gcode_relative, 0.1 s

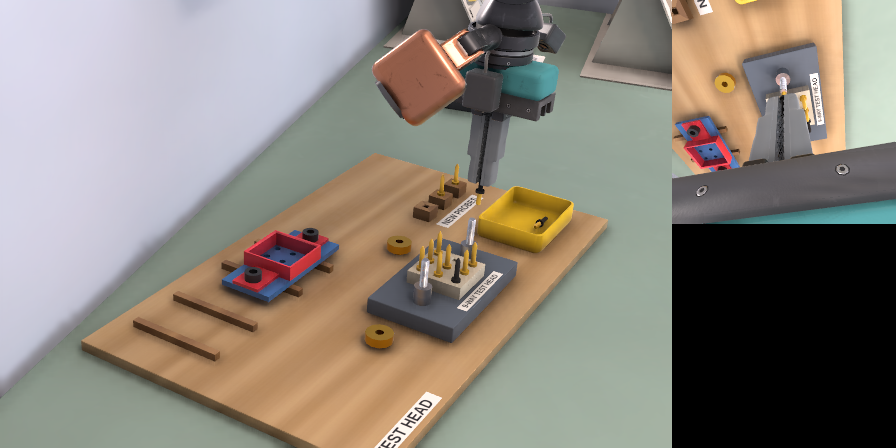R 577 255 132, 0 7 -100, -100 -1 0, 3. Camera 200 1178 575, 46 -76 -46, -84 -53 5

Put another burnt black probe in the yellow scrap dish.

G91 G1 X-1.2 Y-21.8 Z-3.4 A2.9 B0.2 C0.1 S0.0
